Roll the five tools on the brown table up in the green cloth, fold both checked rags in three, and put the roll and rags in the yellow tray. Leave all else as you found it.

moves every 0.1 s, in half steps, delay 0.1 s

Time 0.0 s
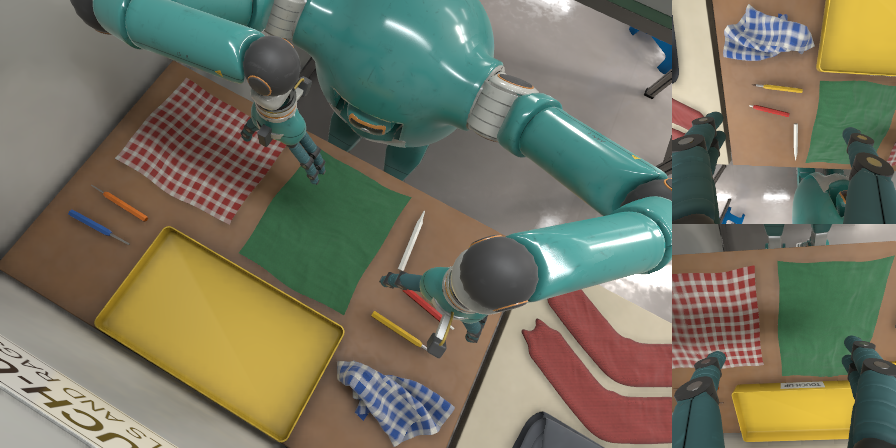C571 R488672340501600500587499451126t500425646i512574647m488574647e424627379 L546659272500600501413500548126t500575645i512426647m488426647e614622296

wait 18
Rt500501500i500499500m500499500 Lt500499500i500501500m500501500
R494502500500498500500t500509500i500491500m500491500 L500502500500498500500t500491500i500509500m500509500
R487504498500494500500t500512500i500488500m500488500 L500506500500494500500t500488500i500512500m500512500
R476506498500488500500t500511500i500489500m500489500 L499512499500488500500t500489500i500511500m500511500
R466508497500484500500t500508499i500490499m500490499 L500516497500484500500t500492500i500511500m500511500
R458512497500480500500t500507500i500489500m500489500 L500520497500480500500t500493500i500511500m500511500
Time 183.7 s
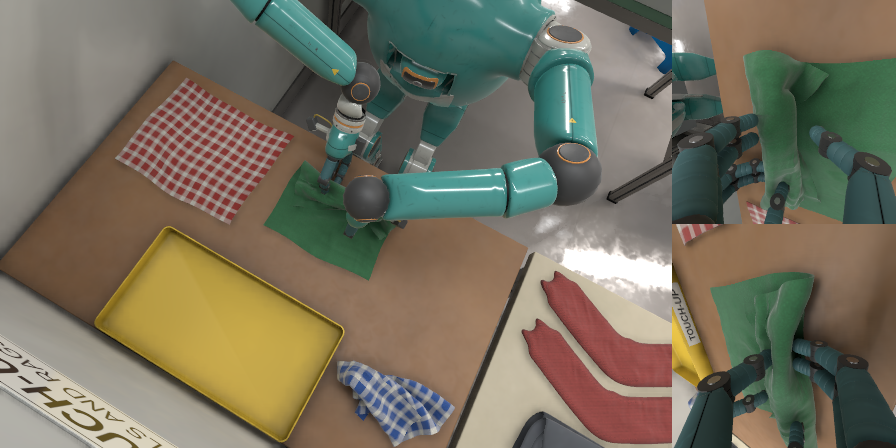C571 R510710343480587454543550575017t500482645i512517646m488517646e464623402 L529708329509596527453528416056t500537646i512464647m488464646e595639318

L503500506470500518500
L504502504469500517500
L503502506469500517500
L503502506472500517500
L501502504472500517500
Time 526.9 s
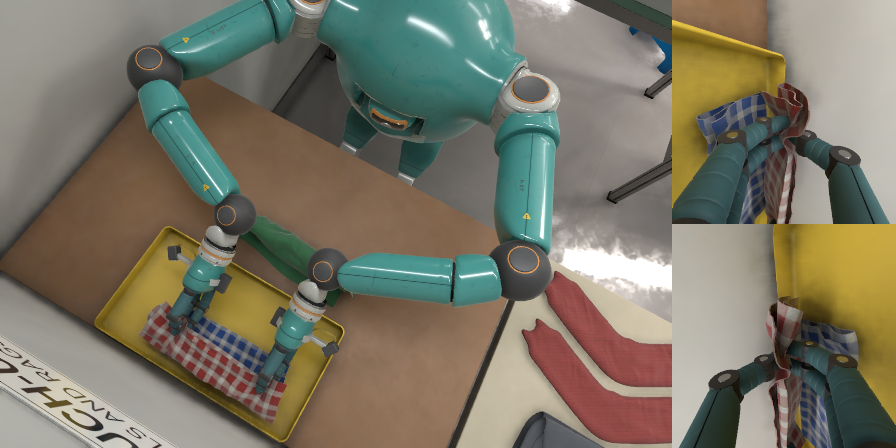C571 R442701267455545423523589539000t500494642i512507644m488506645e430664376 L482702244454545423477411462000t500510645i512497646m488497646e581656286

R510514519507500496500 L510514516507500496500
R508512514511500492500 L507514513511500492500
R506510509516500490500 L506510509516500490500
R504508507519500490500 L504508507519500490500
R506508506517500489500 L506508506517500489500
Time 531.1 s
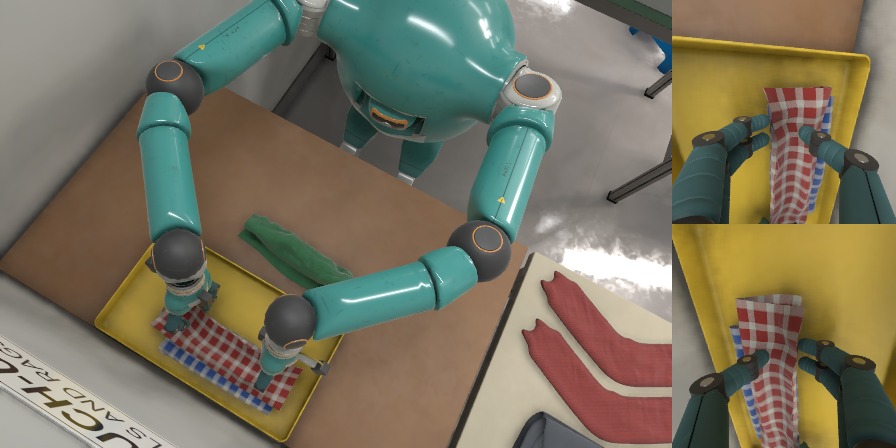C571 R446707275486596476549527583033t500475645i512524647m488524647e443657362 L486708252486596477451473417032t500525645i512476646m488476647e564652292

R504496504504500499500m500503500 L506496503503500497500i500497500
Ri500502500 Lm500498500
R500500500501500499500 L499500501
hold
R500500500
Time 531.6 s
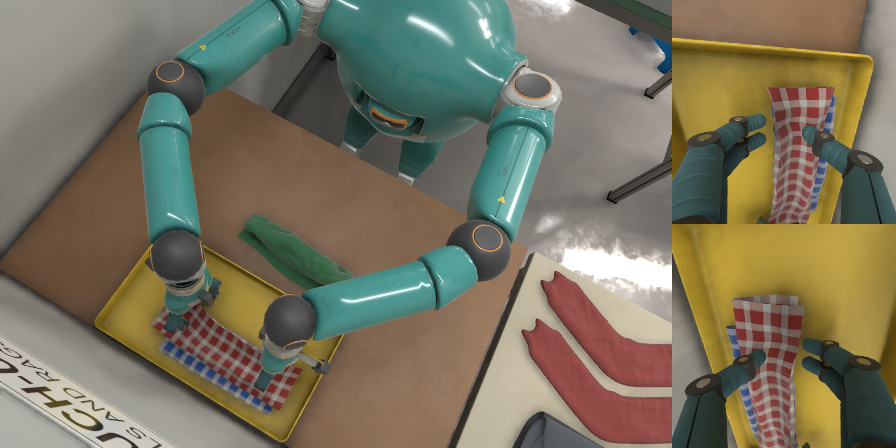C571 R446706275488597479549524584040t500471645i512528647m488528647e443656362 L487708252488597479451475417039t500529645i512472647m488472647e564652292

Rt500496500i500504500m500504500e499494504 Lt500504500i500496500m500496500
R501492504t500487500i500512500m500513500 L503494503t500513500i500487500m500487500
R506484509t500485500i500515500m500515500 L506484509t500515500i500485500m500485500
R511470517 L511468517
R514458526 L517458526501500499500
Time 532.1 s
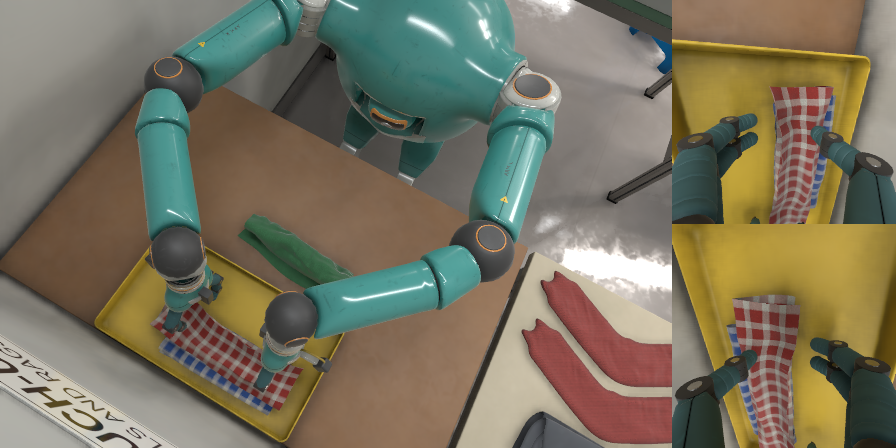C571 R447704277488597479549524584063t500459646i512539647m488539647e443655362 L488705254487597479451475417063t500541645i512461647m488461647e565651292

R522452537503500497500t500498500 L528452534504500499500
R529452544506500497500i500501500 L539452540507500496500
R535456550509500494500e488470520 L546456542509500494500
R538462553510500493500 L549462544510500493500e542470495
R538470556509500494500 L552472547511500494500e547474494
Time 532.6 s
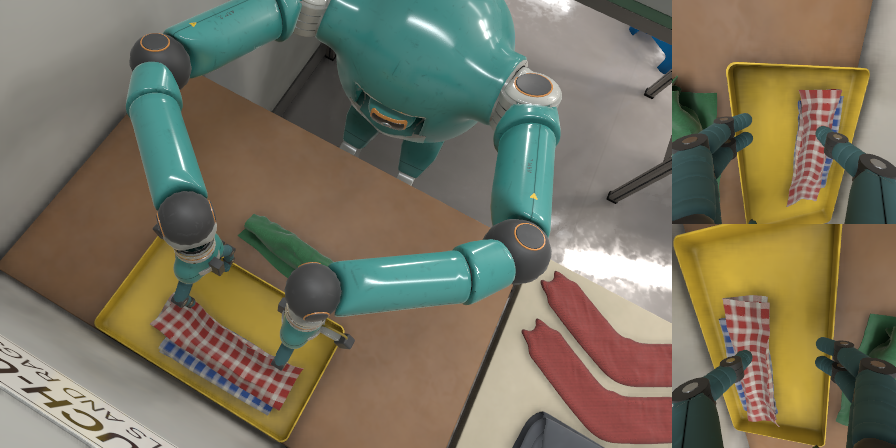C571 R455692288491598483550519584070t500456646i512543647m488543647e439648368 L497693264490598483450481416070t500544645i512457647m488457647e574643290

R538480556510500496500 L552482547510500496500
R539496557510500496500 L552498550509500494500
R540510558507500496500 L550510552509500494500
R539516560507500496500 L550518554507500496500
R539518560507500496500 L549520553507500496500
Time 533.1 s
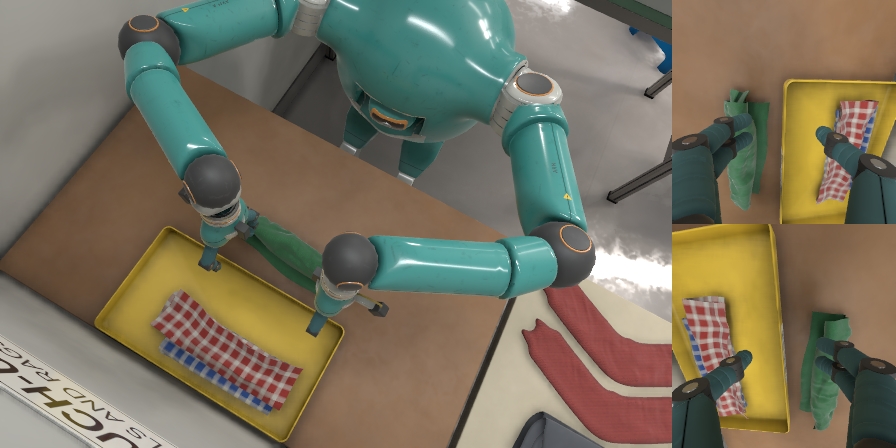C571 R465690304494599490551512585070t500456646i512543647m488543647e434646374 L511691278494599491450489414070t500544645i512457647m488457647e587639288

R538520556507500496500 L547520549507500496500
R532518547 L541518542
R522512531503500497500e493496513 L527512530503500497500
R514506520503500497500 L515508519503500497500
R506502509 L507504507
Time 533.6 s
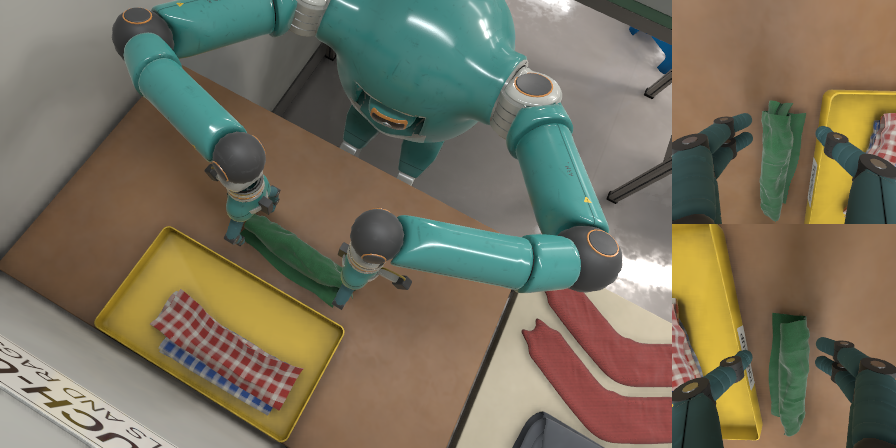C571 R474694316497600494551507586070t500456646i512543647m488543647e431647379 L521695289497600495449494414070t500544645i512457647m488457647e597641286

hold
hold
R500500500
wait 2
R501514501503500500500t500503500i500498500m500498500 L496512501503500500500
R504526501504498499500t500508500i500494500m500494500 L490524504504500499500t500499500i500501500m500501500
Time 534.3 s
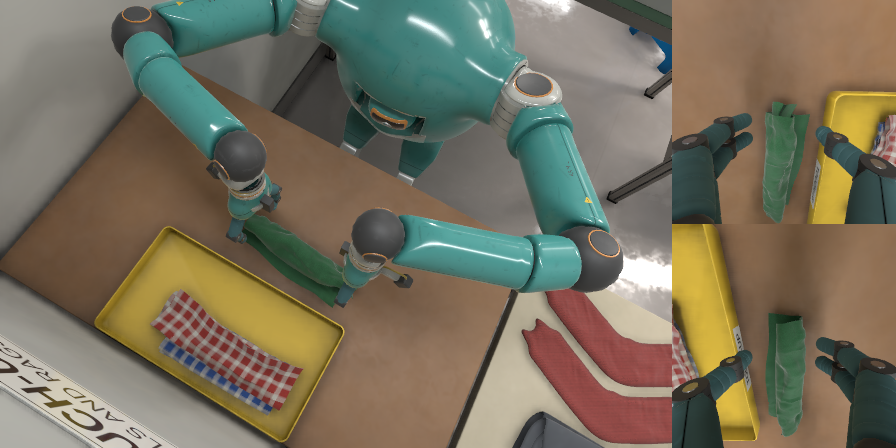C571 R474695317498600495551506586070t500456646i512543647m488543647e430647379 L522695290497600495449495414070t500544645i512457647m488457647e598641286

R506532503506498497500t500504500i500497500m500497500 L487532504504500496500
R506530503506500497500t500511498i500491499m500491499 L487532504504500496500
R506530503506500497500t500499500i500499500m500499500 L490530504504500499500
R506530503t500499500 L490530504504500499500t500499500i500501500m500501500
R504524501501500499500i500502501m500501501 L494526503e492504500
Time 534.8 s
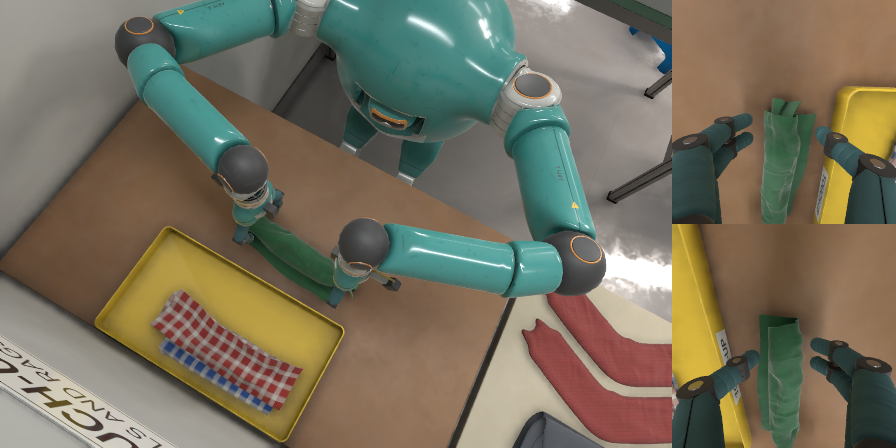C571 R475702318500600500550501586054t500465645i512536646m488536646e431651378 L519703291499600499449499414069t500544645i512458647m488458647e594645286

R501520501t500499500i500500501 L499522501
R501518501i500499500m500499500 L500518500t500499500i500501500m500501500
R503520500t500501500 L500520500
R500520500 L500518500t500496500i500503500m500503500
R499520499i500499500m500499500 L500518500t500499500i500501500m500501500
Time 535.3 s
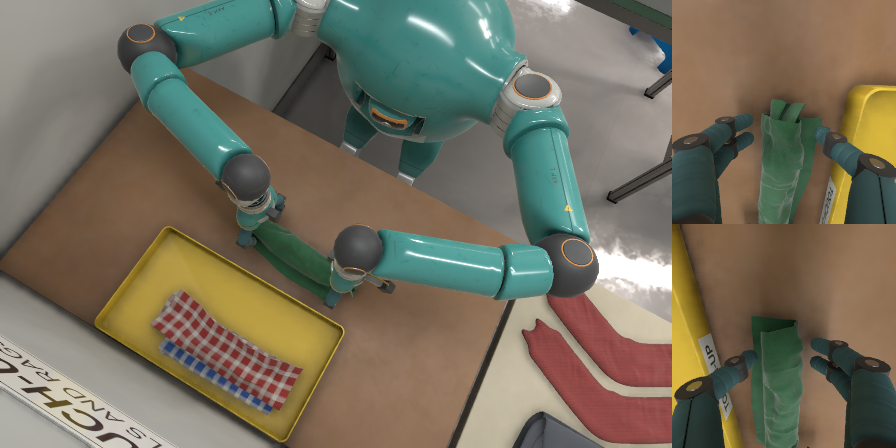C571 R476708318500600500550500586058t500462645i512537647m488537647e430654377 L518709291500600501449500414067t500543645i512459647m488459647e593647285

R500518500 L500520500t500496500i500503500m500503500
R500518500 L500518500t500501500i500501500m500501500
L500512500i500501500m500501500
Lt500501500i500499500m500499500
R500500500 L500500500
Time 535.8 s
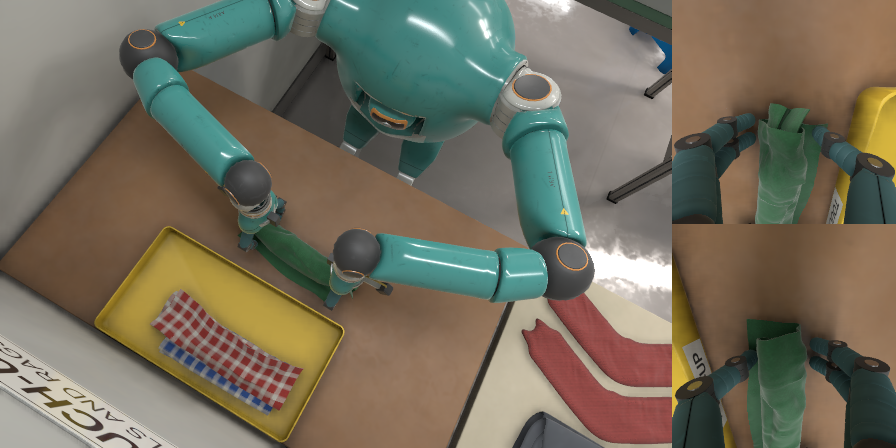C571 R476713318500600500550500586057t500462645i512536647m488536647e430656377 L518714291500600501449500414063t500541645i512461647m488461647e592649285

hold
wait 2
R501498499504500499500 L500498500501500499500t500499500i500501500m500501500
R503496497507500496500t500505499i500496499m500496499 L497494500504500496500t500494500i500504500m500504500
R501494496507500496500t500503500i500496500m500496500 L497494500507500496500t500497500i500503500m500503500
R500494497507500496500t500505500i500495500m500495500 L499496501509500494500t500496500i500503500m500503500
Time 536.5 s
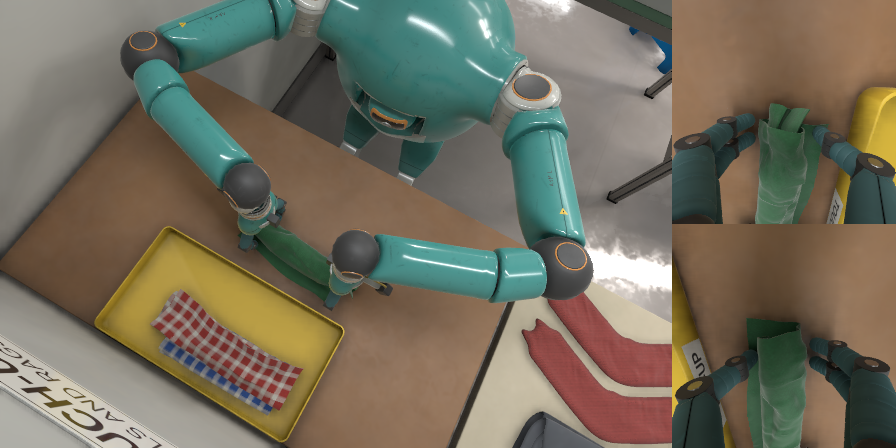C571 R476712318501600503550497586055t500463645i512536647m488536647e431657376 L518713291501600502449502414062t500540645i512461647m488461647e592649285

R501494499509500494500t500504500i500495500m500495500 L501496499509500494500t500489498i500509499m500509499
R500494500509500494500t500503500i500498500m500498500 L500496500509500494500t500495500i500505500m500505500
R499496499507500496500t500510498i500492498m500492498 L500498500507500496500t500496500i500505500m500505500
R499500499507500496500t500502500i500499500m500499500 L500500500507500496500t500499500
Rt500508499i500493499m500493499 L500500500t500491498i500507499m500507499
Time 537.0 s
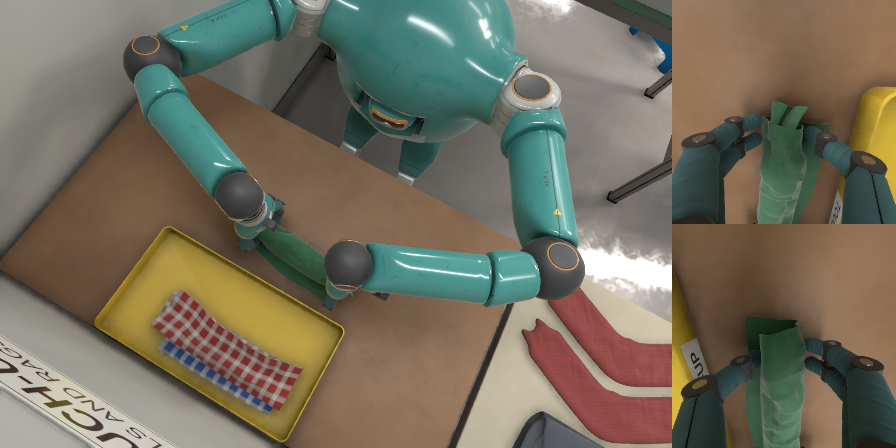C571 R476711318506599510550488586042t500470645i512529646m488529646e432657374 L518712291506599510450511414046t500531645i512468646m488468646e589649285

Rt500499501i500500501m500500501 Lt500497500i500502500m500502500
Rt500506499i500495499m500495499 Lt500492499i500507499m500507499
Rt500514496i500489497m500489497 Lt500501501i500501500m500501500
Rt500521493i500484496m500484496 Lt500495499i500505499m500505499
Rt500519493i500485496m500484496 Lt500501501i500499501m500499501
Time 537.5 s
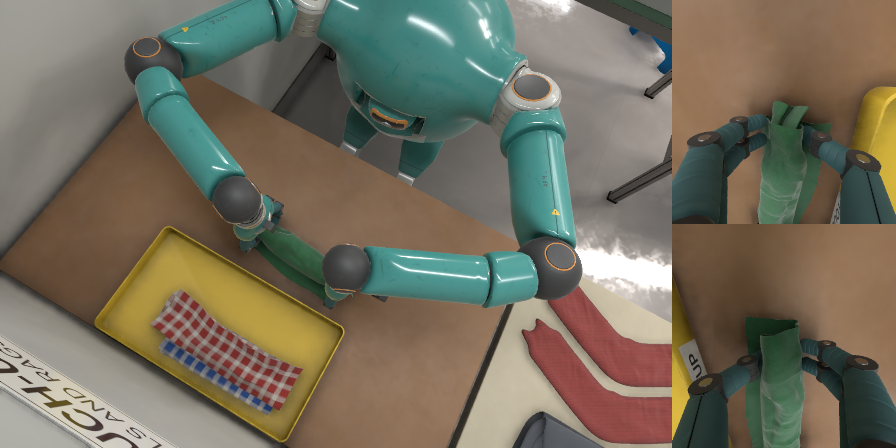C571 R476711318507599512550486585027t500479644i512522645m488522645e432657374 L518712291507599512450513415033t500524644i512474646m488474646e589650285

Rt500511497i500490498 Lt500494499i500505499m500505499
Rt500501501i500496500m500496500 Lt500502501i500501501m500501501
Rt500497504i500500502m500500502 Lt500496499i500504499m500504499
Rt500496503i500501502 Lt500501501i500501501m500501501
Rt500493503i500505502m500504502 Lt500496500i500503500m500503500
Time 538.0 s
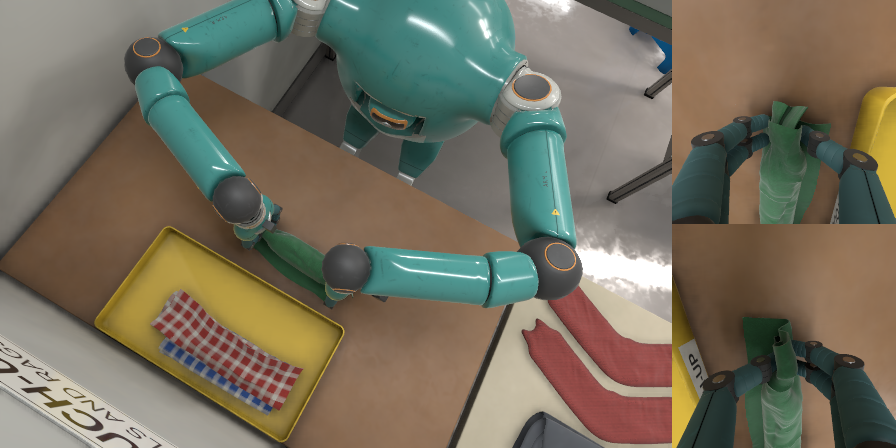C571 R476711318507599512550486585001t500493640i512510643m488511644e432657374 L518712291507599511450513415029t500523644i512477646m488477646e589650285

Rt500490503i500508502m500507502 Lt500489497i500509498m500509498
Rt500490503i500508502m500508502 Lt500498500i500502500m500502500
Lt500504502i500499501m500499501
Rt500496501i500503501 Lt500507502
Rt500502500i500499500m500498500 Lt500501500i500500501m500500501
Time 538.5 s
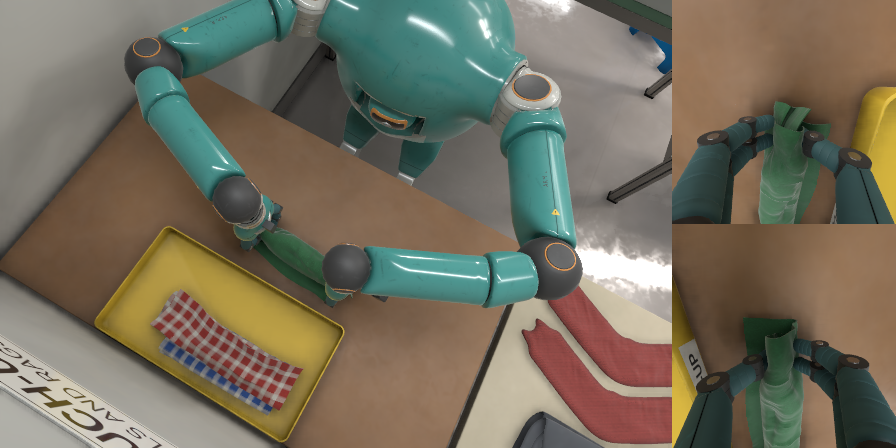C571 R476711318507599512550486585020t500481645i512518646m488518646e432657374 L518712291507599511450513415019t500518644i512481646m488481646e589650285

Rt500507498i500495499m500494499 Lt500493498i500504499m500504499
Rt500512496i500491497m500491497 Lt500499500i500502500m500502500
Rt500512496i500490497m500491497 Lt500497500i500504499m500504499
Rt500512495i500489496m500490496 Lt500500501i500502500m500502500
Rt500507497i500493498m500493498 Lt500494498i500505498m500505498
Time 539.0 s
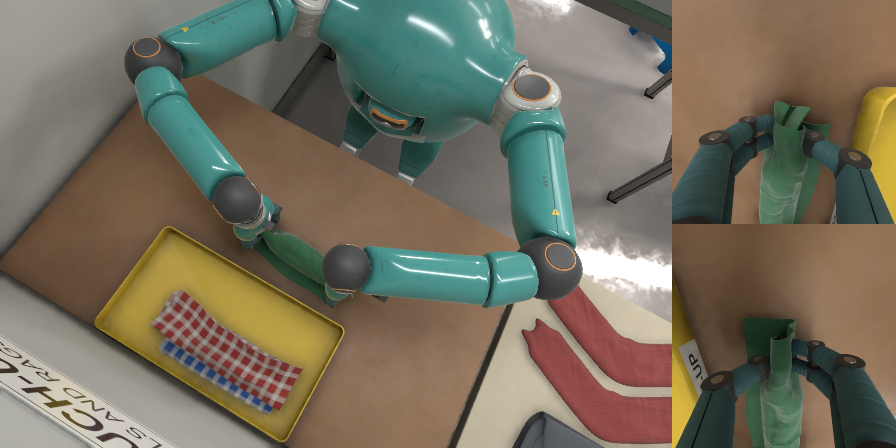C571 R476711318507599512550486585004t500490642i512512644m488511644e432657374 L518712291507599511450513415018t500518645i512482646m488482646e589650285

Rt500503500i500497500m500496500 Lt500486494i500511496m500511496
Rt500500501i500500501m500498501 Lt500483492i500514495m500514495
Rt500505499i500496500m500495499 Lt500484493i500513495m500514495
Ri500496499 Li500510496m500511496
Rt500511495i500491497m500490496 Lt500488495i500510496
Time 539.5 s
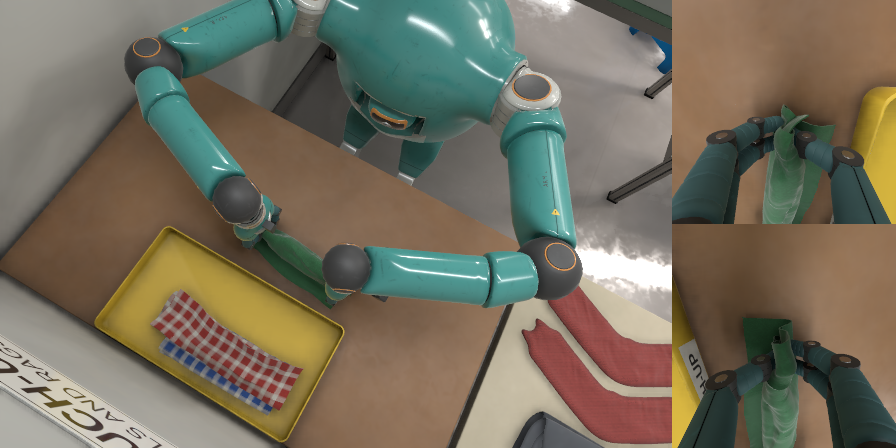C571 R476711318507599512550486585000t500492643i512509645m488509645e432657374 L518712291507599511450513415000t500507640i512492643m488492643e589650285

Rt500512495i500491496m500489496 Li500511496m500511496
Rt500515492i500488494m500486494 Lt500487494
Rt500516491i500487494m500485493 Li500512495m500512495
Rt500517491
Lt500487493i500513495m500513495
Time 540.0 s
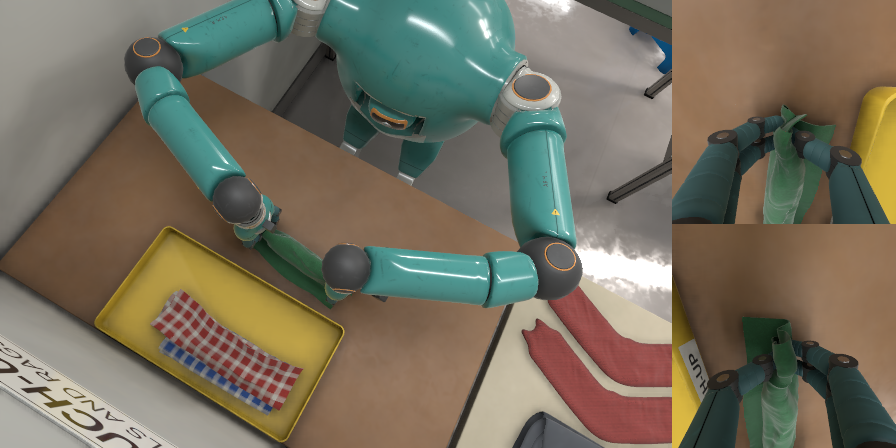C571 R476711318507599512550486585000t500493643i512507645m488508645e432657374 L518712291507599511450513415000t500506641i512492644m488492644e589650285

Ri500487494
Lt500486493
Li500513494m500513494
hold
Lt500485492i500514494
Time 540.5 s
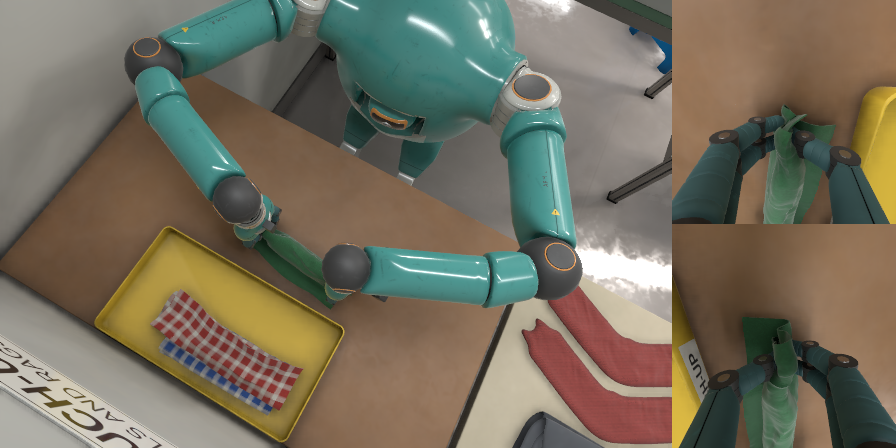C571 R476711318507599512550486585000t500493643i512508645m488508645e432657374 L518712291507599511450513415000t500506642i512492645m488492645e589650285

Lm500514494
hold
hold
hold
hold
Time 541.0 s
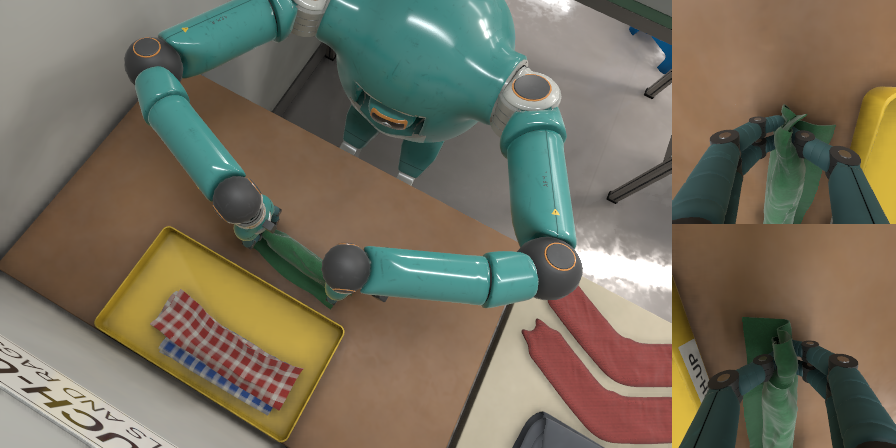C571 R476711318507599512550486585000t500493643i512508645m488508645e432657374 L518712291507599511450513415000t500506642i512492645m488492645e589650285

hold
hold
hold
hold
hold
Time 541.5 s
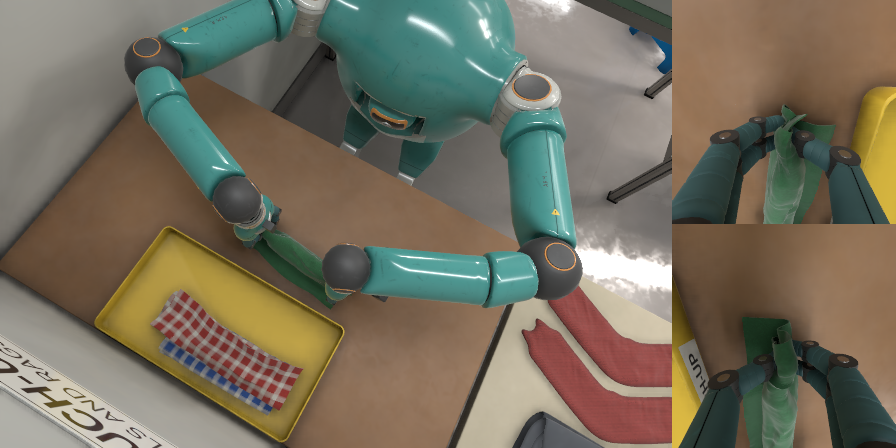C571 R476711318507599512550486585000t500493643i512508645m488508645e432657374 L518712291507599511450513415000t500506642i512492645m488492645e589650285

hold
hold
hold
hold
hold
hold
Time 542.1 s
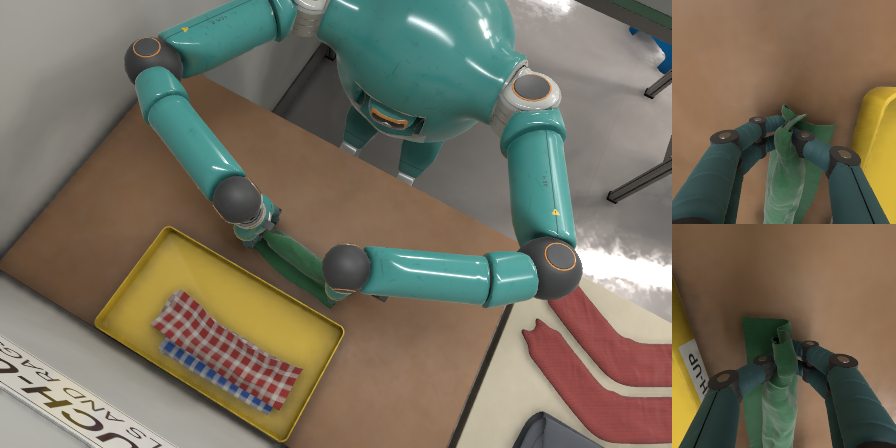C571 R476711318507599512550486585000t500493643i512508645m488508645e432657374 L518712291507599511450513415000t500506642i512492645m488492645e589650285

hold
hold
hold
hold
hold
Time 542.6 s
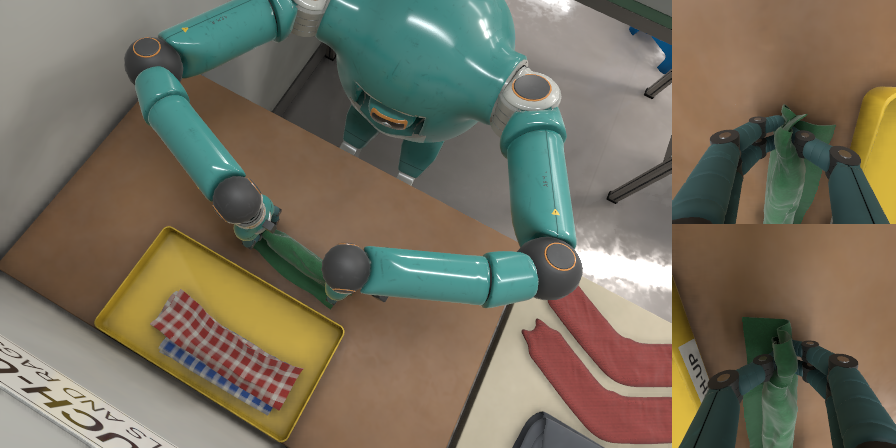C571 R476711318507599512550486585000t500493643i512508645m488508645e432657374 L518712291507599511450513415000t500506642i512492645m488492645e589650285

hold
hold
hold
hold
R500494500 L500494500
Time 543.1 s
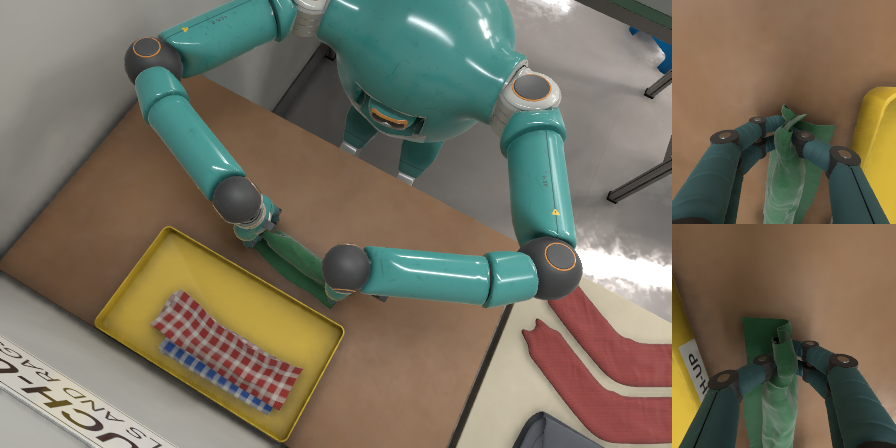C571 R476711318507599512550486585000t500493643i512508645m488508645e432657374 L518712291507599511450513415000t500506642i512492645m488492645e589650285

R500488500 L499490499
R499486499 L500486497
R499486499e501484501 L499486499
R499486499e501484501 L499486499t500484492
R499486499e503490497 L500488500
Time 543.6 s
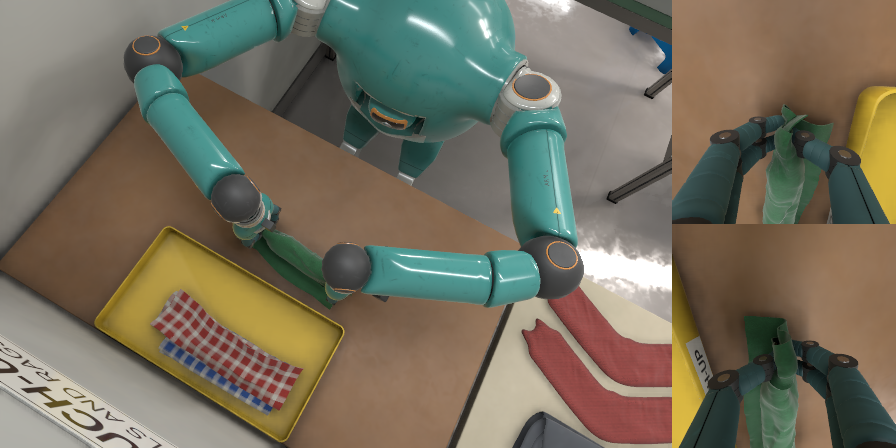C571 R476709317507599512550486585000t500493643i512508645m488508645e432655374 L518709291507599512450513415000t500506642i512492645m488492645e589648285

R500488500 L501488499
R500486500 L500486497
R499484499 L499484499i500515493m500515493
R499486499 L500488500501500499500
R499486499 L500488500
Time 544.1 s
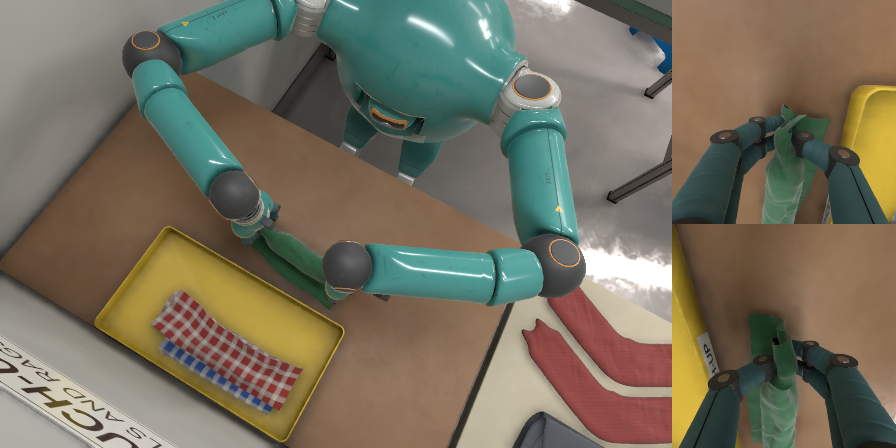C571 R476705317507599512550486585000t500493643i512508645m488508645e433653374 L518706291507599511450513415000t500506643i512492645m488492645e588647285

R500488500 L499486499
R500486500 L499486499
R499486499501502499500 L500488500
L501492499
R500498500500500500500
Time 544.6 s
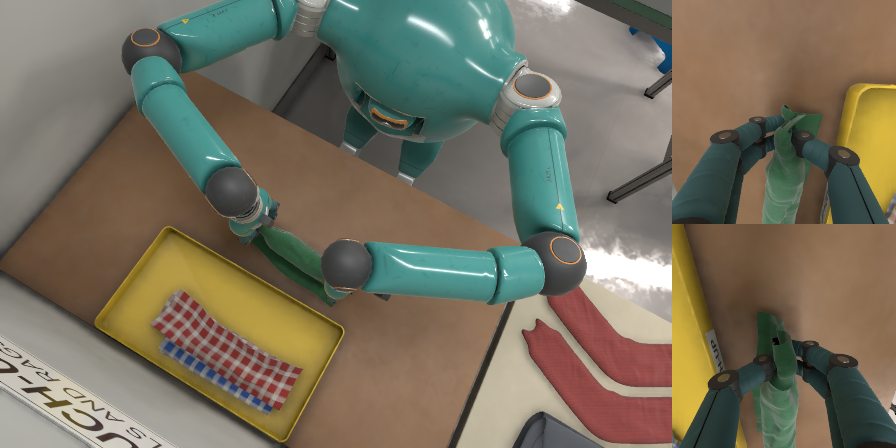C571 R476701317507599512551486585000t500493643i512508645m488508645e433652373 L518703291507599512450514415000t500506643i512492645m488492645e588646286

L500500500
hold
hold
hold
hold
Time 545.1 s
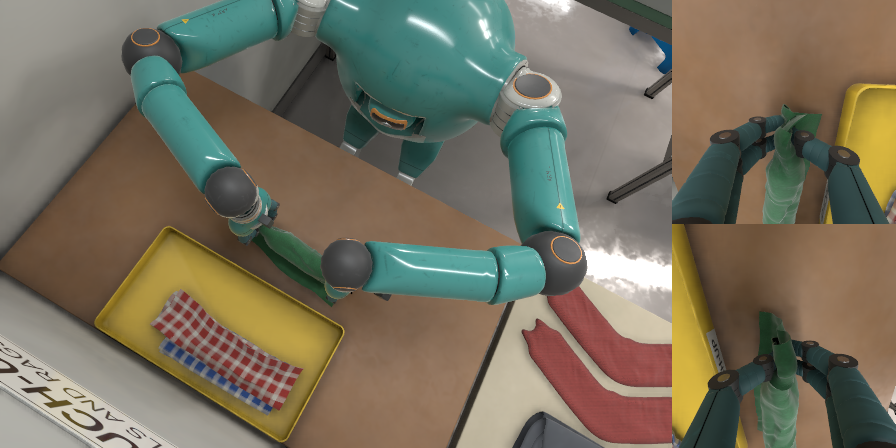C571 R476701317507599512551486585000t500493643i512508645m488508645e433652373 L518702291507599512450514415000t500506643i512492645m488492645e588646286

hold
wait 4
R500496500 L499494499
R499488499499500501500 L499488499499500501500
R496478499494500503500 L497478500496500504500
R493470498493500504500 L497470500493500504500
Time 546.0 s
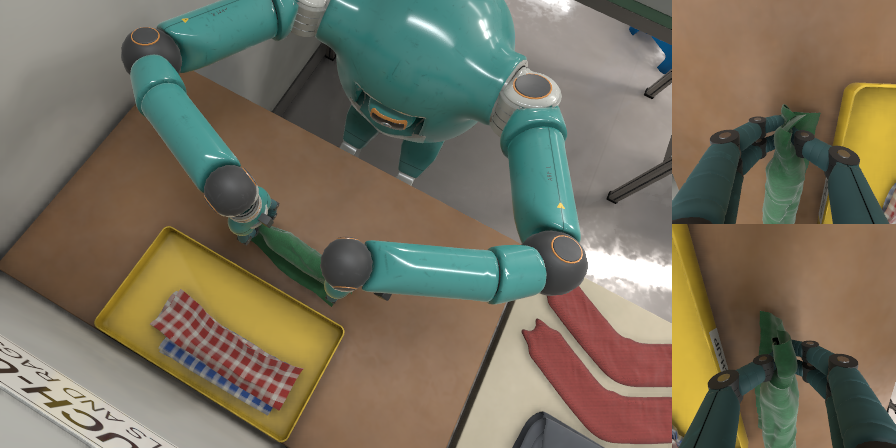C571 R476699316507599511551487585000t500493643i512508645m488508645e433651373 L517701290507599511450513415000t500506643i512492645m488492645e588645286

R492464497493500504500 L494462500493500504500
R490458496493500504500 L493458498493500504500
R489458494491500506500 L492458494493500504500
R486462491491500506500 L487460493491500506500
R482466487491500506500 L483464488491500506500
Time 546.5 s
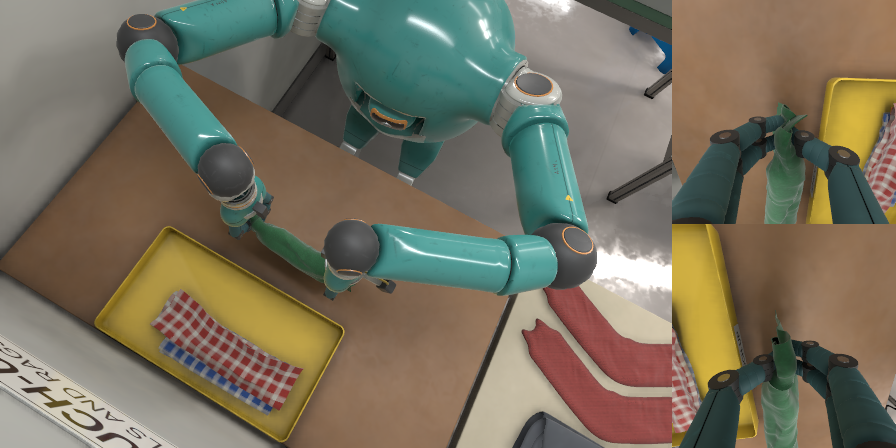C571 R473689315502600504551496586000t500493643i512508645m488508645e433647375 L515690289502600505449505414000t500506643i512492645m488492645e588640287

R478468483493500504500 L480466486491500506500
R475470480493500504500e503480506 L478470480493500504500t500484491
R475474477491500506500 L475474477493500504500
R473478476491500506500 L473478476491500506500e481482510
R472484474491500506500 L472482474491498506500
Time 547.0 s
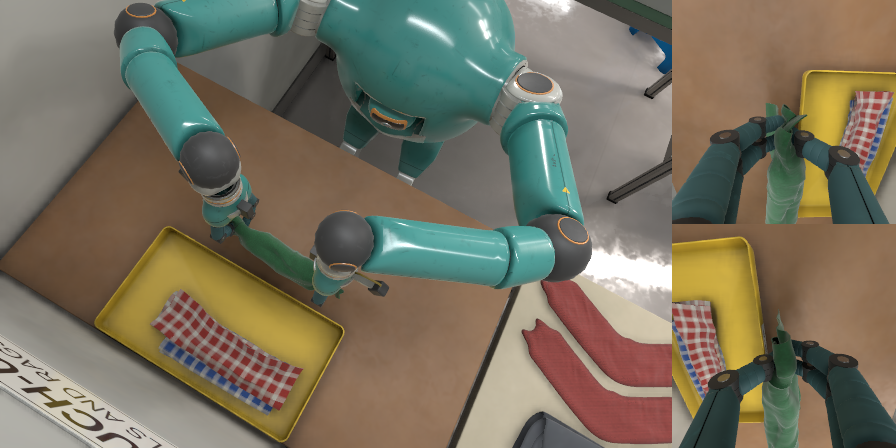C571 R467681310498600496551504586000t500493643i512508645m488508645e434642376 L509682284498600497449497414000t500506643i512492645m488492645e584636289

R472488471493500504500 L472486471491500506500
R471492470493500504500 L471494470493500504500
R472496469493500504500 L472496469493500504500
R471498467493500504500 L471498467493500504500
R471502467493500504500 L471500467493500504500
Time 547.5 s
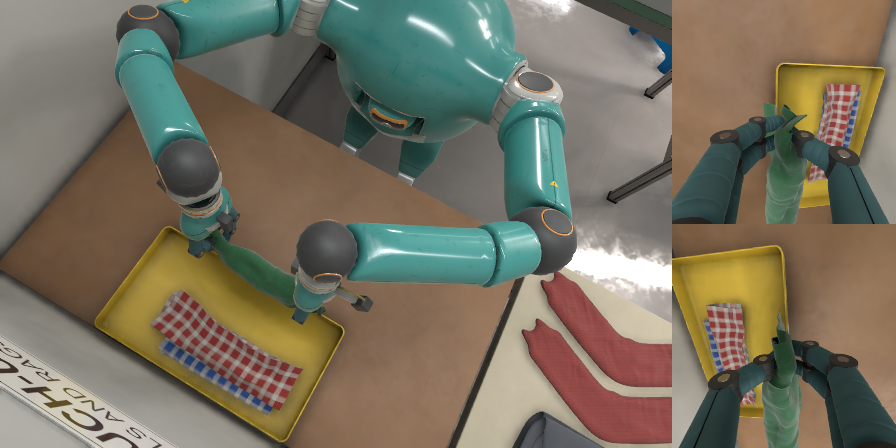C571 R459679301494599490550512586000t500493643i512508645m488508645e435641374 L501680276494599490450489414000t500506643i512492645m488492645e578635291

R472504469493500504500m500485493 L471502467493500504500
R474506467493500504500 L472506469493500504500
R475510469493500504500 L475510469493500504500
R476514467493500504500 L476514467493500504500
R479518467493500504500 L479516467493500504500
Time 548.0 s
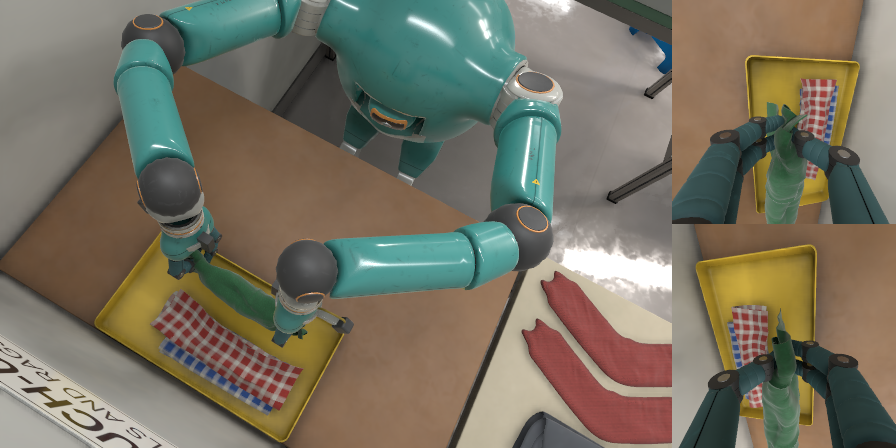C571 R452680292491598484550519585000t500493643i512507645m488508645e437643372 L494681267491598484450482415000t500506643i512492645m488492645e571636293

R483518469494500503500e509502489 L482516470493500504500
R485516473494500503500 L485516473
R489508483 L490510481496500501500
R493506490497500503500 L493506490
L496502496497500503500
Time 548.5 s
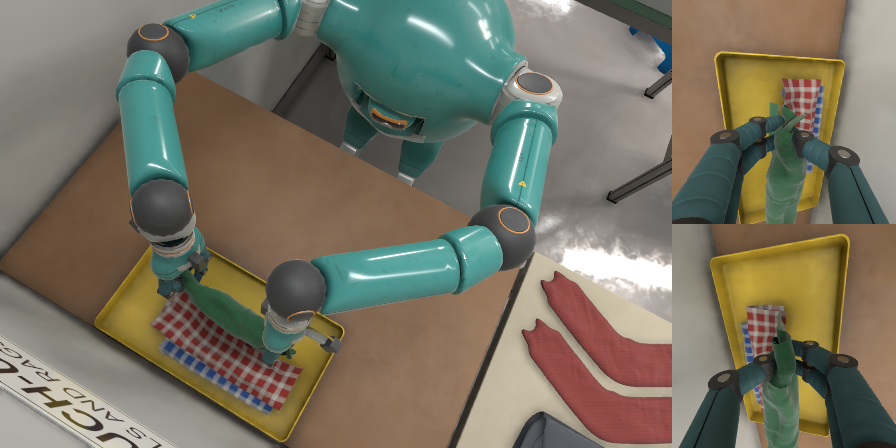C571 R447684285488597480549524584000t500493643i512507645m488508645e439644369 L490685260489597480451477416000t500506643i512492645m488492645e567639294

hold
R500500500
hold
hold
hold
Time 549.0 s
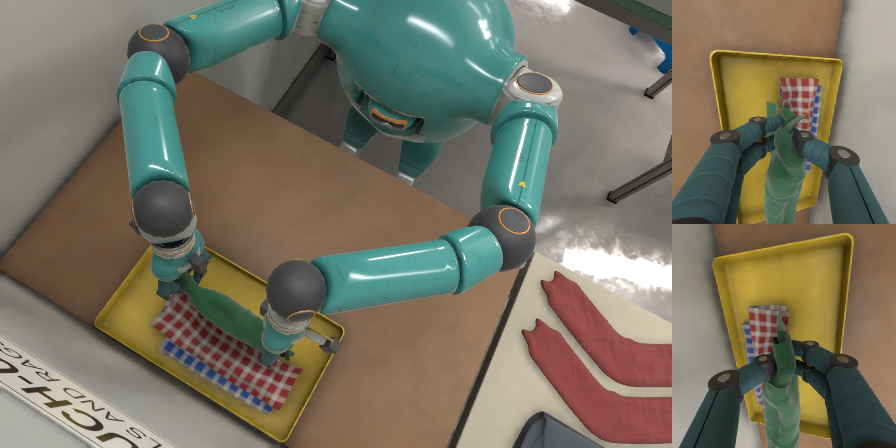C571 R447684285487597479549524584000t500493643i512507645m488508645e439645369 L489686260487597479451475416000t500506643i512492645m488492645e567639293

hold
hold
hold
hold
hold
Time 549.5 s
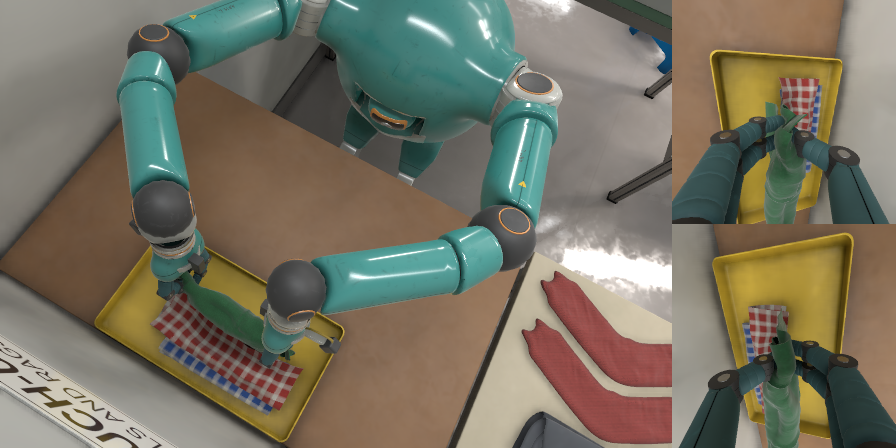C571 R447684285487597479549524584000t500493643i512507645m488508645e439645369 L489686260487597479451476416000t500506643i512492645m488492645e567639293

hold
hold
hold
hold
hold
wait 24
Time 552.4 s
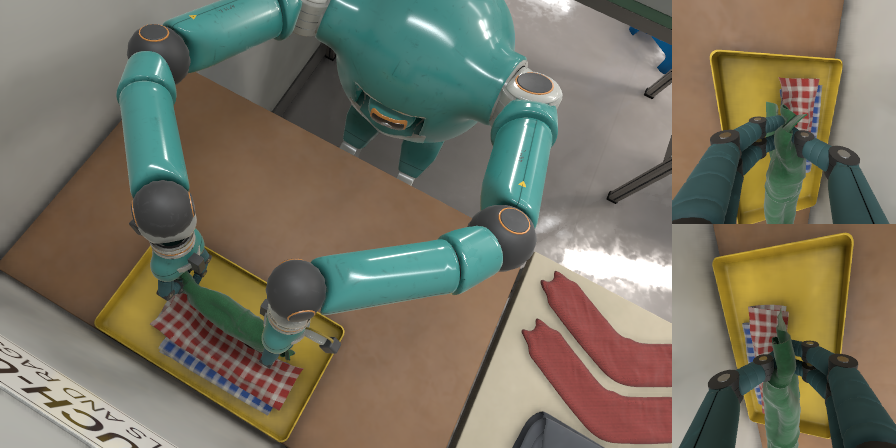C571 R447684285487597479549524584000t500493643i512507645m488508645e439645369 L489686260487597479451476416000t500506643i512492645m488492645e567639293

hold
R499494499 L500492497
R496486496496502501500 L499486496499500501500
R496482493 L496482496496500501500
R494484494496500501500 L496482493494500503500
R497486494496500501500 L497482494
R496486493494500503500 L497484494497500503500
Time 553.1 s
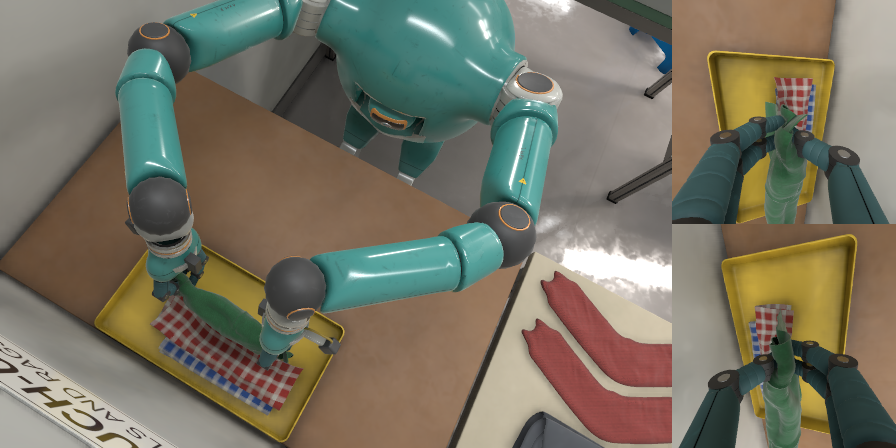C571 R446681284487596477549527583000t500493643i512507645m488508645e440643368 L489682258486596477451473417000t500506643i512492645m488492645e567638294

R493492487496500504500 L492490489494500503500
R487498481493500504500m500485493 L489498480493500504500
R486502477493500504500 L486502477493500504500
R485502479493500504500 L486502477493500504500
R488502479493500504500 L488502479493500504500
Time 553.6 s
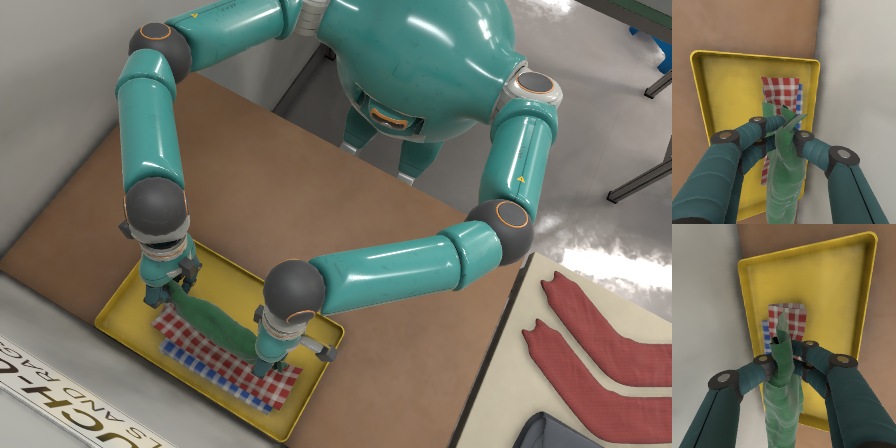C571 R444680280484594472548533581000t500493643i512507645m488508645e440643368 L486680254484595472452468418000t500506643i512492645m488492645e565638295

R488502479493500504500 L488502479493500504500
R488502479493500504500 L488502479493500504500
R486502480493500504500 L488502479493500504500
R493510490 L493510487
R500518500500500500500 L500518500
